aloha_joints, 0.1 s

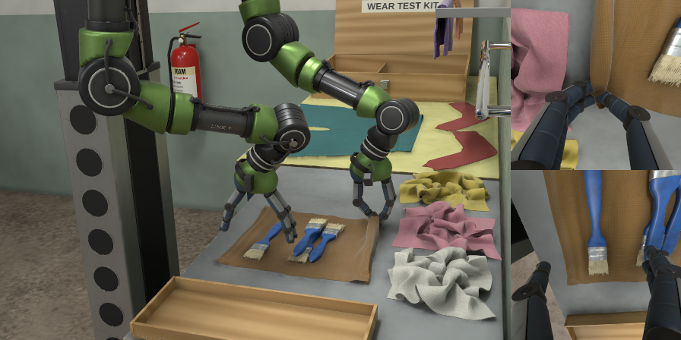R joints -33 -14 90 24 -110 36, 229 -72 851, -2 0 -100, 100 -4 -2, 126, tips 0 -75 146, 12 74 147, -12 74 146. L joints -16 12 59 8 -101 15, 449 105 825, 14 0 -99, -99 1 -14, 0, tips 0 6 146, 12 -4 147, -12 -6 147. Torso joints 824. Base. Camera 628 -1185 1405, -32 89 -34, 95 32 -5
[-0.279, 0.205, 1.022, 0.145, -1.769, 0.260, 0.00, 0.000, 0.006, 0.146, 0.012, -0.004, 0.147, -0.012, -0.006, 0.147, -0.578, -0.251, 1.575, 0.419, -1.912, 0.636, 1.00, 0.000, -0.075, 0.146, 0.012, 0.074, 0.147, -0.012, 0.074, 0.146, 0.824, 0.000, 0.000, 0.000]

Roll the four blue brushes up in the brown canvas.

[-0.279, 0.205, 1.023, 0.145, -1.769, 0.260, 0.00, 0.000, -0.018, 0.132, 0.012, 0.014, 0.137, -0.012, 0.014, 0.137, -0.570, -0.245, 1.572, 0.411, -1.918, 0.633, 1.00, 0.000, -0.076, 0.145, 0.012, 0.074, 0.146, -0.012, 0.073, 0.147, 0.824, 0.000, 0.000, 0.000]
